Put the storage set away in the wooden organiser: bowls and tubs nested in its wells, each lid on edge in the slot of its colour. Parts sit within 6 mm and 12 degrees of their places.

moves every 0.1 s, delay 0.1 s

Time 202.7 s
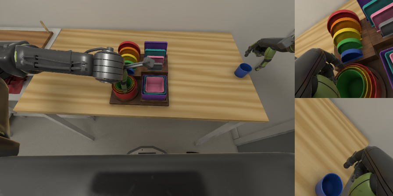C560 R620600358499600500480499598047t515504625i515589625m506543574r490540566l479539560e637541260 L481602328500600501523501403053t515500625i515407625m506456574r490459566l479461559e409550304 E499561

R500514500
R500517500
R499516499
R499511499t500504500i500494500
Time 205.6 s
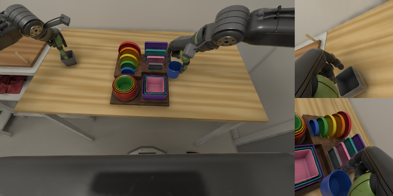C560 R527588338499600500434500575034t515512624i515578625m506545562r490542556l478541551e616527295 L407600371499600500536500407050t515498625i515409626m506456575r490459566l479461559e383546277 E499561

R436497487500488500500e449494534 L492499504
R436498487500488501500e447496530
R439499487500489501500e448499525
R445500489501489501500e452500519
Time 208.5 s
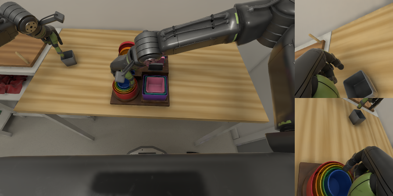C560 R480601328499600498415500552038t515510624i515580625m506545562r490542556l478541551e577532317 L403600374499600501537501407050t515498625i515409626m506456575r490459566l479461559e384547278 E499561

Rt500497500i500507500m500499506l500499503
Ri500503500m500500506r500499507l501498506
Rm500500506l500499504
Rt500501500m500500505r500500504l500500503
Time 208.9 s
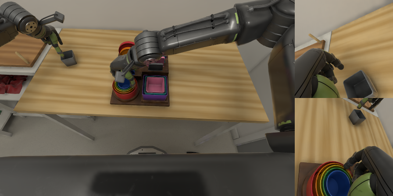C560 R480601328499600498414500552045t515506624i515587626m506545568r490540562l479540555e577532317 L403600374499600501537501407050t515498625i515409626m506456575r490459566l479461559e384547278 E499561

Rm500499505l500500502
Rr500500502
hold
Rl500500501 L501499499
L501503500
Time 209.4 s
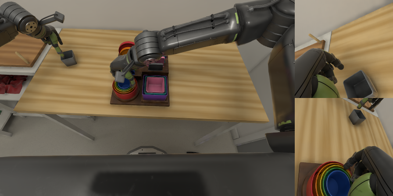C560 R480601328499600498414500552044t515506624i515587626m506544574r490540565l478540558e577532317 L403600374499600501537501407050t515498625i515409626m506456575r490459566l479461559e384547278 E499561

L501509500
L502515500
Rl501499501 L502517501
L501515500
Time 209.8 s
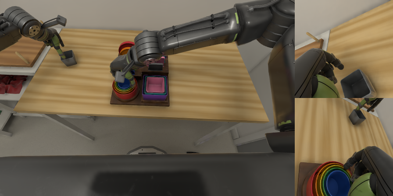C560 R480601328499600498415500552044t515506624i515587626m506544574r490540566l478540559e577532317 L403605374499600501537501407050t515498625i515409626m506456575r490459566l479461559e385548278 E499561

L501511499t500495500i500505500
L501505499t500489500i500511500
L501502499t500489500i500511500
Lt500490500i500511500
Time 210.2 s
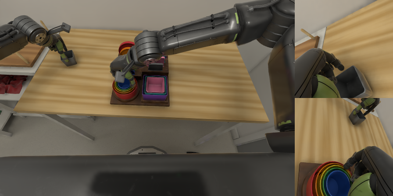C560 R480601328499600498415500552044t515506624i515587626m506544574r490540566l479539560e577532317 L403610374499600501537501407043t515494625i515414626m506456575r490459566l479461559e385550279 E499561

Lt500501500i500501500
Lt500495500i501507500m500500498r500500499l500500499
Lt501488499i502513499m500500497r500500497l500500497
R501498499 L501497499t501483498i502517498m500500497l501500497
R502492499e499493499 L503491498500501500500m500500497r500500497
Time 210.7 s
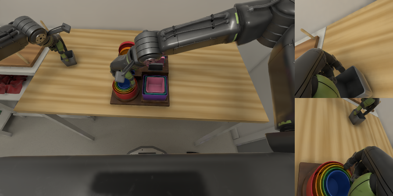C560 R480601328499600498415500552044t515506624i515587626m506544574r490540566l479539560e577532317 L403610374500600501537501407036t515489625i516419626m506456572r490459564l479461557e385550279 E499561

R507485499e504489497 L507483496500503500500t501482498i501518497m500500497r500500497l501499498
R521480499e521485492 L520475491500510500500m500500497l501500498
R536479499 L535472484500517500500m500500497r500500497l500500498
R550481499 L547473479500523500500m500500497l500500498e495490493
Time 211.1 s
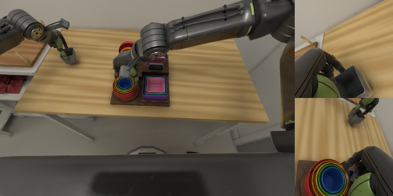C560 R486595328499600498415500552044t515506624i515587626m506544574r490540566l479539560e581528315 L409603372500600501527501404036t515489625i515420625m506456569r490459561l479460555e385548277 E499561

R557486499 L554479475500527500500m500500497r500499497l500500498e497492496
R560489500 L558484474500529500500e498494498
R560491500 L558486474500530500500m500500497r500499498l500499498
R560490500 L557487474500530500500
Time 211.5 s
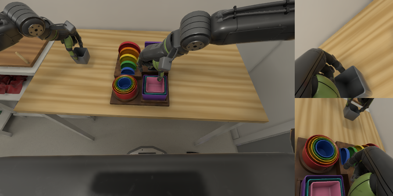C560 R509589329499600499415499552044t515506624i515587626m506544574r490540566l479539560e602526305 L431595362500600501488501401036t515489625i515420625m506456566r490459558l479461553e382545275 E499561

R560490500 L557488474500530500500m500499498r499499498
R560490501 L558488474500530499500
R558490500e534509456 L559489474499530499500m500499499r499499499l500499500
R555490500 L558490473499530500500
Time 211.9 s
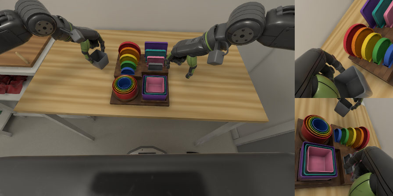C560 R535586330499600499415500552044t515506624i515587626m506544574r490540566l479539560e623530287 L456590352500600501446501416036t515489625i515420625m506455563r490458556l478459551e384544279 E499561

R548491500 L557491473500530500500
R535494500 L557494474500530499500
R521496500 L558496474500530499500
R509498500 L557498474500529500500e532497531
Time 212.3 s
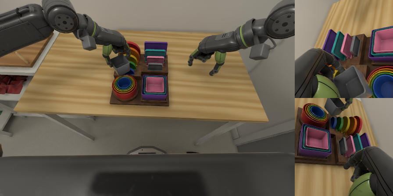C560 R553582331499600499415499552044t515506624i515587626m506544574r490540566l479539560e633534272 L481587341501600501415501448036t515489625i515420625m506455563r490457556l478459551e392544290 E499561

L557499474500529500500e537497531
L554501476500528499500e540501529
L548504477499526499500
L534502483500519500500
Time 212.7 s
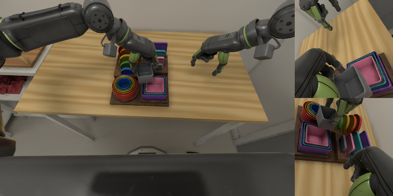C560 R555583331499600498415500552044t515506624i515587626m506544574r490540566l479539560e633534270 L505588331501600500401501488036t515489625i515420625m506455563r490457556l478458551e407544303 E499561

L521501489500511500500
L509500495500505499500
hold
hold
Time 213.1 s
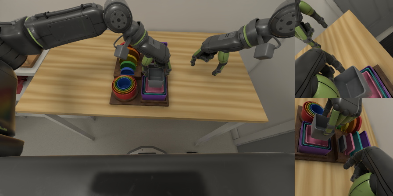C560 R554583331499600498415500552044t515506624i515587626m506544574r490540566l479539560e633535271 L514589327501600500400501504036t515489625i515420625m506455563r490457556l478458551e417546308 E499561

hold
L499499499
hold
L498499499
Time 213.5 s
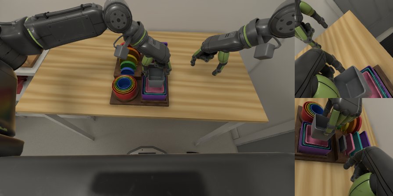C560 R554583331499600498415500552044t515506624i515587626m506544574r490540566l479539560e633535271 L514589327502600500400502503036t515489625i515420625m506455563r490457556l478458551e417546308 E499561

R498499499
L498499499
hold
hold
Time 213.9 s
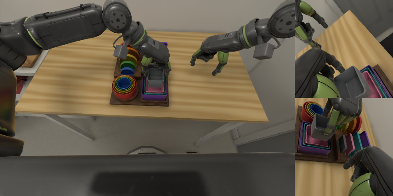C560 R554583331499600498415500552044t515506624i515587626m506544574r490540566l479539560e633534271 L513589327502600500400502503036t515489625i515420625m506455563r490457556l478458551e416546308 E499561

hold
L499506499
L499514499
L498523499
L498529499
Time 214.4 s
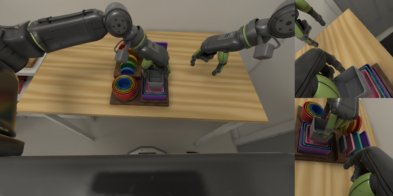C560 R554583331499600498415500552044t515506624i515587626m506544574r490540566l479539560e633534271 L513595327501600500400502503036t515489625i515420625m506455563r490457556l478458551e416550308 E499561

L499525499e500511499
L499517499t501486499i501513499
L499507499t500495500i500505500
L499502499t500501500i500499500
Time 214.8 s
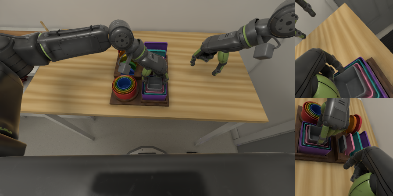C560 R554583331499600498415500552044t515506624i515587626m506544574r490540566l479539560e633534271 L513603327502600500400502503037t515489625i515420626m506455563r490457556l478458551e416553307 E499561

Lt500503500i500497500
Lt500505500i500495500
Lt500507500i500493500m500501505r500500503l500501501
Lt500508500i500493500m500501506r500501504l501502505
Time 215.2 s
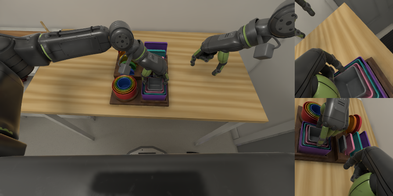C560 R554583331499600498415500552044t515506624i515587626m506544574r490540566l479539560e633534271 L513603327501600500400502503043t515493625i515414626m506455564r490458557l478459551e416553307 E499561

Li500497500m500500506r500502507l500501504
Lt499504499m500500506r500501504l500501503
Lm500500505r500499503l500500502
Lt500498500m500501504r500500502
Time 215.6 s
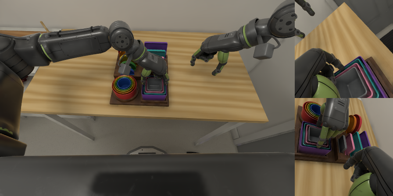C560 R554583331499600498415500552044t515506624i515587626m506544574r490540566l479539560e633534271 L513603327501600500400501503050t515499624i515411626m506456571r490459562l478460556e416553307 E499561

Lt500497500l501500502
Lr500500502
L499497499t500498500r500500502l501500502
L497490499
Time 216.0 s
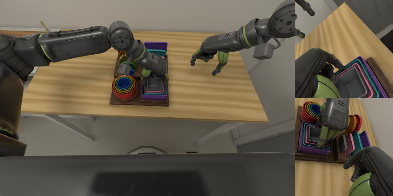C560 R554583331499600498415500552044t515506624i515587626m506544574r490540566l479539560e633534271 L513603327502600500400502503047t515496624i515411626m506457574r490459565l479460558e416553307 E499561

L493482498r500501501
L479473498l500500501
L464467498
L453467498
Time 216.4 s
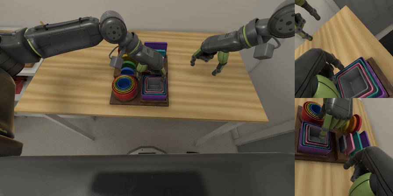C560 R554583331499600498415500552044t515506624i515587626m506544574r490540566l479539560e633534271 L507594327502600500400502503047t515496624i515411626m506457574r490460566l479460559e412550306 E499561

L451473498499500500500e465488477
Re500499500 L461481498
L476488498
L490493499
